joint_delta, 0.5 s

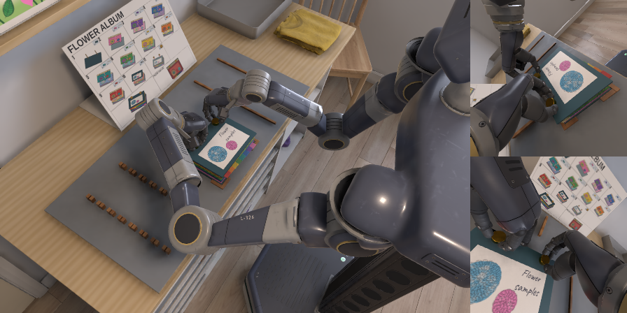R joints -10 28 -17 93 -11 -87 30, 538 -63 83, 0 0 -100, 100 -9 0, 13, tips 8 32 123, 24 61 125, 5 59 124, -10 42 56, -22 42 51. L joints 22 65 -71 58 94 -78 -71, 537 50 81, -1 0 -100, 16 99 0, 15, tips 20 -33 124, 23 -63 125, 6 -63 125, -10 -42 56, -22 -42 51. Torso joints 601. Base. Camera 161 547 941, 24 -51 -83, -85 -53 7

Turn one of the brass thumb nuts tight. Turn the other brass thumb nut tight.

R462523499468434456622487t516523491i497484495m500492496r500500500l500500500 L462525497430541456396485t490478491i498511496m500511495r500500500l501500500 B500500500
